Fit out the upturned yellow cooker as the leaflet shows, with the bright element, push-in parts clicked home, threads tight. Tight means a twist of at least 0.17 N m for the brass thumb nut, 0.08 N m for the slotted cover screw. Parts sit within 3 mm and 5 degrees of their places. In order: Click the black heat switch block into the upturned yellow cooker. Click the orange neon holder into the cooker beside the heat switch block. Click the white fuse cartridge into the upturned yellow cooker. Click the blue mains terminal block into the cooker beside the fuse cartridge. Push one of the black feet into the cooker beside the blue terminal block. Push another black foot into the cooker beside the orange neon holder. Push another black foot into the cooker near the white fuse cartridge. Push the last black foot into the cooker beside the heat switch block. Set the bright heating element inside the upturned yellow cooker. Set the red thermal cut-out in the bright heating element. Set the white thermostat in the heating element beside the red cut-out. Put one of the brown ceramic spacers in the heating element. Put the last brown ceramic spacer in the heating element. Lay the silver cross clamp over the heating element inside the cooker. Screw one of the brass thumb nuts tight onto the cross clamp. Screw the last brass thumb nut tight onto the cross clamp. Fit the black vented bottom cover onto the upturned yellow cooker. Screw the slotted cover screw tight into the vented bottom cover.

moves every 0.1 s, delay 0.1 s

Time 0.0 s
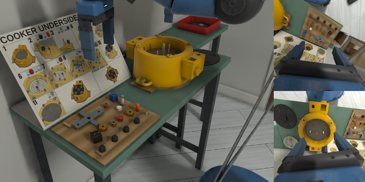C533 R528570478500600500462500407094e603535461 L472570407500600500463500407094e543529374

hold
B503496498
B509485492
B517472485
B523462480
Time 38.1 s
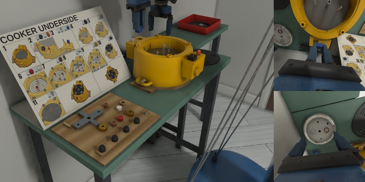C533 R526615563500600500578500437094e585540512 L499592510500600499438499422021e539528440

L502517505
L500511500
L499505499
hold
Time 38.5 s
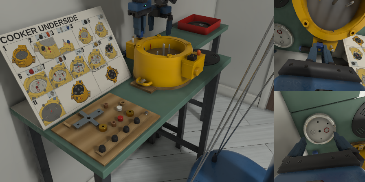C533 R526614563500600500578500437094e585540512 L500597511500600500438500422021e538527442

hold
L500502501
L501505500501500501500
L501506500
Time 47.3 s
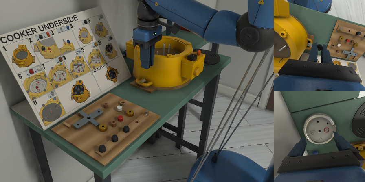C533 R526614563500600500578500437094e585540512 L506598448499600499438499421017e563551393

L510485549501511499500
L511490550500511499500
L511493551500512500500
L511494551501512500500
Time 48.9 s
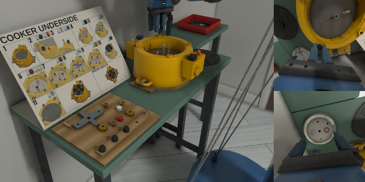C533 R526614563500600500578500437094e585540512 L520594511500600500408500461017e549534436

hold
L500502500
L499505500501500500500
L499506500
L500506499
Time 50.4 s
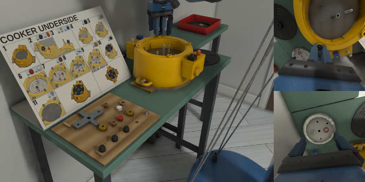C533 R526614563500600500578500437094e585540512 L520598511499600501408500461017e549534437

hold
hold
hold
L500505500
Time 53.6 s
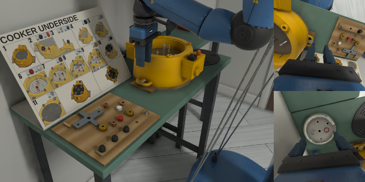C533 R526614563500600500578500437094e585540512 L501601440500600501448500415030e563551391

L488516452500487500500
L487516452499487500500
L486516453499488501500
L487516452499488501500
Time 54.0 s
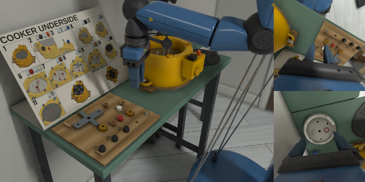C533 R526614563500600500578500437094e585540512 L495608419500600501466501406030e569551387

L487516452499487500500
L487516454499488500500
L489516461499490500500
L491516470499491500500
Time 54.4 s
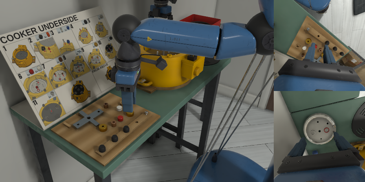C533 R526614563500600500578500437094e585540512 L490615399501600500483501401030e569551387

L494516483
L498516493
L500510498
L500503500500500501500
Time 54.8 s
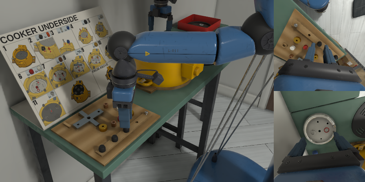C533 R526615563500600500578500437094e585540512 L488621394500600500488500401030e567551388

hold
hold
L500507500
L500515500
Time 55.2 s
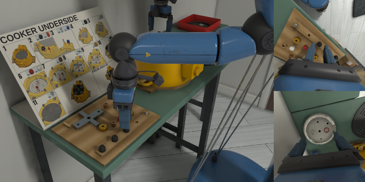C533 R526614563500600500578500437094e585540512 L488623394500600500488500401030e567551388

L500515500
L500510500
L500505500
hold
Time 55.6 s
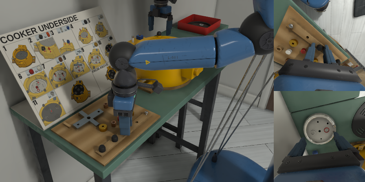C533 R525615563500600500578500437094e585540512 L488628394500600500488500401030e566551388

hold
L500499500500500500470
hold
hold
hold
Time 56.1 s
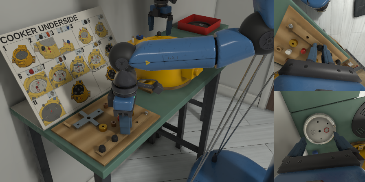C533 R526615563500600500578500437094e585540512 L488628394500600500488500401018e566551388

L500500500
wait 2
L500494500
L501487501
L505479508500503500500
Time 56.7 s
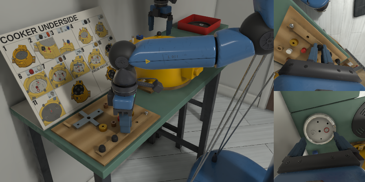C533 R526615563500600500578500437094e585540512 L488625395500600500488500401017e567551388

L512474518500507500500
L519475529500511500500
L524479538500514499500
L526480542500515499500
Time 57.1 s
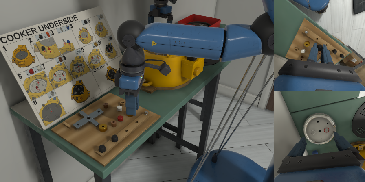C533 R526614563500600500578500437094e585540512 L496614407499600499472499404017e573551386

L527481542501515499500
L527481542501516499500
L526481542500516500500
L526480543500515500500
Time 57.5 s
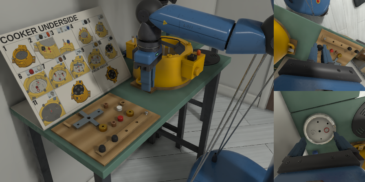C533 R526614563500600500578500437094e585540512 L508605425499600499450499413017e576551383

L526480543501515499500
L526481543501516499500
L526481543501516499500
L526482543501516499500
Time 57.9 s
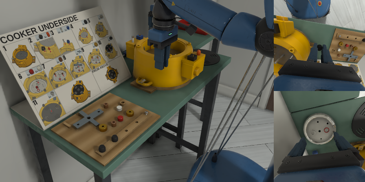C533 R526614563500600500578500437094e585540512 L519597444499600500431499427017e571551384

L527484543500516499500
L528489545500515500500
L528493546500515500500
L528494546500516499500
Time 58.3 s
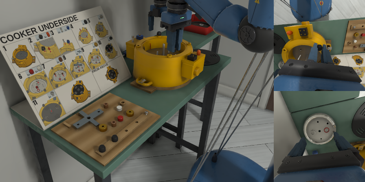C533 R526614563500600500578500437094e585540512 L532592463499600499416499445017e566551393

L528495546501516499500
L527496546501515499500
L526497543501514500500
L521502534500512500500
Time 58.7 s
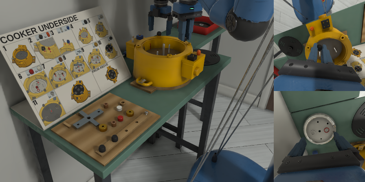C533 R526615563500600500578500437094e585540512 L544590483499600500406499466017e563549407

L514508523500508500500
L507510512501504499500
L502509503
L499505499
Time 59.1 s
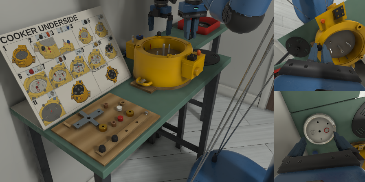C533 R526615563500600500578500437094e585540512 L548594489500600500404500474017e563548412

hold
L500500500
hold
hold
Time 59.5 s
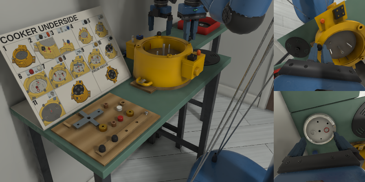C533 R526615563500600500578500437094e585540512 L547594489500600500404500473017e563548411

hold
L501502500501500501500
L501505500
L500507500
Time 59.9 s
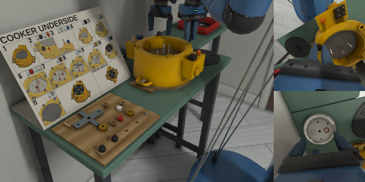C533 R526615563500600500578500437094e585540512 L548595489499600501404500473017e564548411

L500507500
hold
hold
hold
L500501499
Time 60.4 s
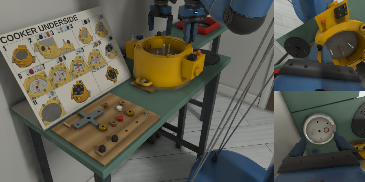C533 R526614563500600500578500437094e585540512 L548596489499600501404500473017e564548411

L500499499
L500499500
L500501500
L501503499
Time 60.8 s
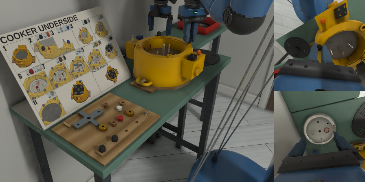C533 R526615563500600500578500437094e585540512 L548596489499600501404500473017e564548411

L500504500
hold
L500500500
L500500500501500500500
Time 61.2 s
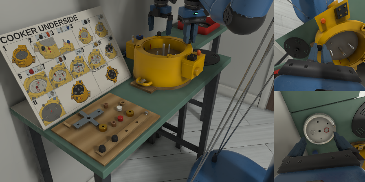C533 R526614563500600500578500437094e585540512 L548597489499600501404500473017e564548411

hold
hold
L500504500
L500508500
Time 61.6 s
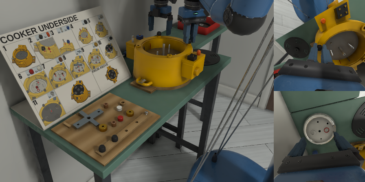C533 R526614563500600500578500437094e585540512 L548597489499600502404500473017e564548410

L500511500
L500513500
L500514500
hold
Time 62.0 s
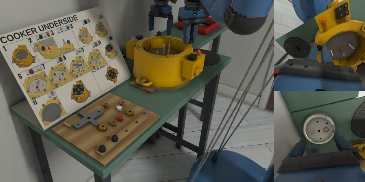C533 R526614563500600500578500437094e585540512 L548598489499600502404500473017e564548410

hold
L500506499
L500500499
L500499500
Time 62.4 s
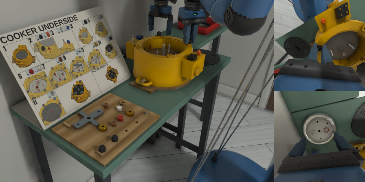C533 R526615563500600500578500437094e585541512 L548598489499600502404500473017e564548410

hold
hold
hold
hold
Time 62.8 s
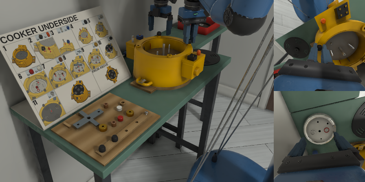C533 R526614563500600500578500437094e585541512 L548598489499600502404500473017e564548410

L500500500499500500510
hold
hold
hold
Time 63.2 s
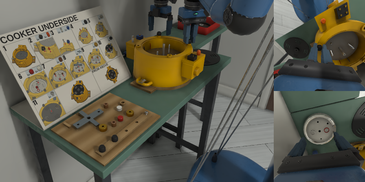C533 R526614563500600500578500437094e585540512 L548598489499600502404500473023e564548410

hold
hold
L500498499
L499488498
L496480493500499500500
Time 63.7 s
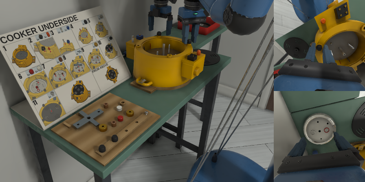C533 R526615563500600500578500437094e585540512 L547595489499600501404500473027e564548410

L487485479500493500500
L477495464500487500500
L472502456500484500500
L472504455500483500500
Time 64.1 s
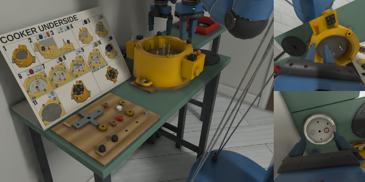C533 R526615563500600500578500437094e585540512 L540592478499600502408500461027e564550400

L472505455500484500500
L472506455499484500500
L472507456499484500500
L472508456499484500500
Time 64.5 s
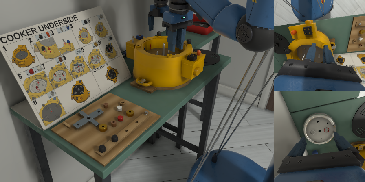C533 R526614563500600500578500437094e585540512 L528594458500600501421501439027e568551388

L472510456499484500500
L472512456500485501503
L472514456500485501500
L472515457499484500500
